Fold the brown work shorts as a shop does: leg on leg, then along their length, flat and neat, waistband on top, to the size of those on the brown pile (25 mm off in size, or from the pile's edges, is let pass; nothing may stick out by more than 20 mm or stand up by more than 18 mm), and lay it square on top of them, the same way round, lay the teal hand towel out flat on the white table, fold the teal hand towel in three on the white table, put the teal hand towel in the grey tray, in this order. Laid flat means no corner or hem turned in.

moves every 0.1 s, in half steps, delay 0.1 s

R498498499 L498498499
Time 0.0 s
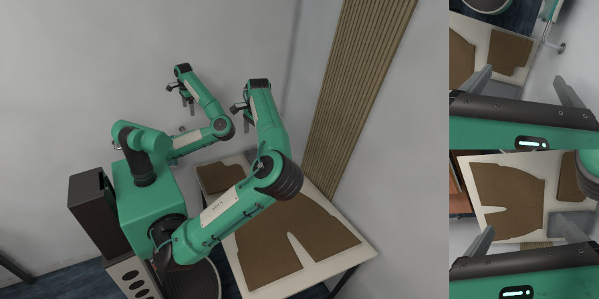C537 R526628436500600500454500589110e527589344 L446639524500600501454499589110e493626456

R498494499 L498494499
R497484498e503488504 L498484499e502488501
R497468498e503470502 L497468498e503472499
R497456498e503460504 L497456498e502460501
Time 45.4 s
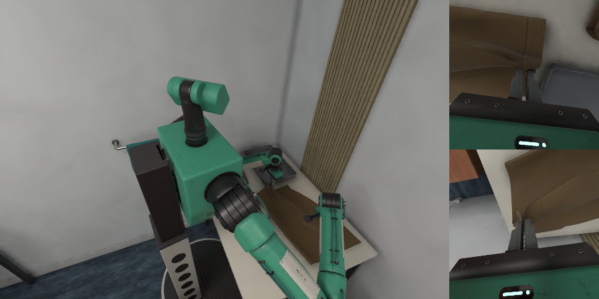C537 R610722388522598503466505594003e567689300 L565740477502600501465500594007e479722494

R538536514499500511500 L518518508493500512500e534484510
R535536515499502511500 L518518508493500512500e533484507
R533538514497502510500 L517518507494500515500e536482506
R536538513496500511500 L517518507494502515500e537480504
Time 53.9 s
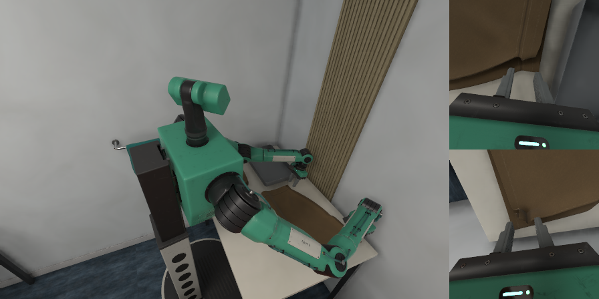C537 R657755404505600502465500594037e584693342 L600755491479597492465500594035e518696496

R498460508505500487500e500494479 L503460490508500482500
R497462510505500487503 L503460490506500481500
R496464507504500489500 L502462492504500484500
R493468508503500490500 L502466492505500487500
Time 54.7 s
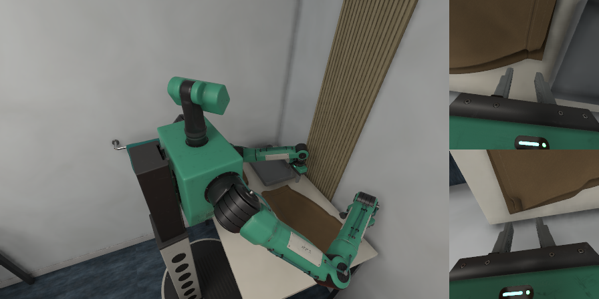C537 R657743407519598507465500594040e582692334 L601743488499600500466500594039e510702500

R495496504500500500509 L496498500498498499508
R482498524499496502500 L495502497501492498500
R466502548497492501513 L494508494500486500508
R459504562496490503500 L491512491500482500500
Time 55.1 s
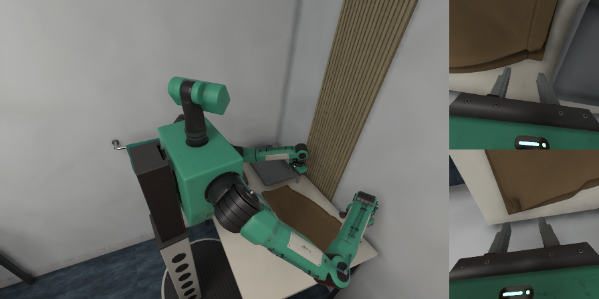C537 R656743409518598507464500593049e582692336 L601743488500600500463500593047e509702500

R456506567496490503514 L491514491500480500510
R456508567496488503500 L491516491500476500500
R456512562495486504515 L491516491500474500510
R462514556495486504500 L492518489500474500500e497508489
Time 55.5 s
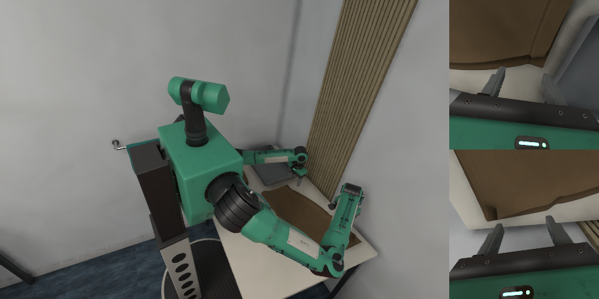C537 R647745423516599506457502590075e582695344 L600746486500600500449500586065e508705497

R465514549495486504503 L493518492500476500500e496506491
R470516541498488503500 L492520493500482500500
R474518534499492502500 L492520493500486500503
R477522528499494502500 L494520494500490500500
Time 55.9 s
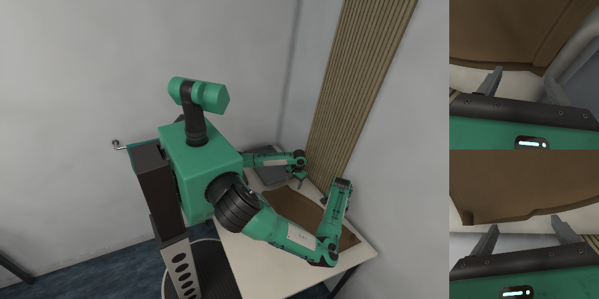C537 R640748434512599504448503585093e582696353 L599751484500600500435500576075e507707494

R482522524499496502505 L495520497500492500500
R485524519499496502500 L495520497500492500500
R488524514499496502500 L495518497500492500500
R491522509499496502500 L497516498501494498500
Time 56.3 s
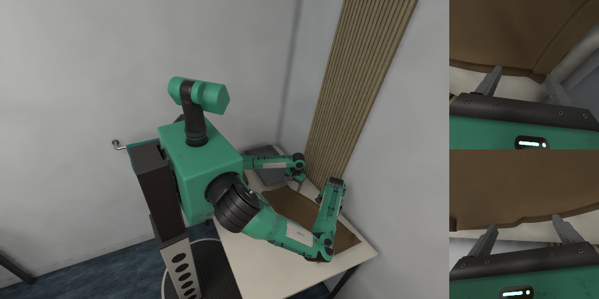C537 R636754439511599504444503583098e580698358 L598756483499600500430500571078e506709492

R493520505 L498514499501494498503
R496514503500498500500 L498510499
R498510499500500500503 L498508499
R498510499500500500500 L498510499
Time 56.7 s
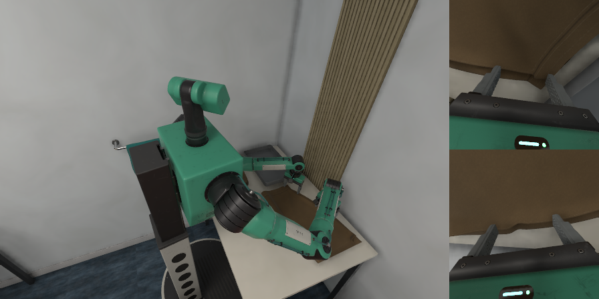C537 R635759441510599504442503582098e579699360 L598759482500600500427500568081e505709491

R498510499 L498510499
R498512499 L497512501
R498514499 L497512501
R497512501e502496508 L497512501
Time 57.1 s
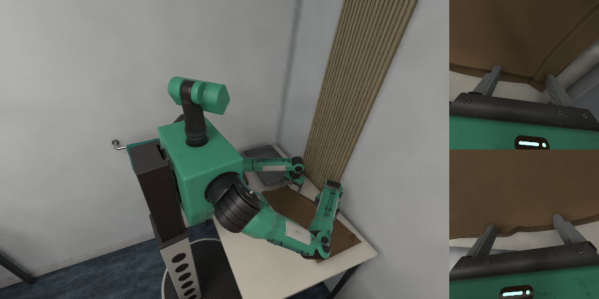C537 R635762441509600503442503582101e578699361 L598762482500600500427500568081e505710491

R497510501 L498512499500500500497
R498510499500500500497 L498510499
R498510499 L497508501
L497504501
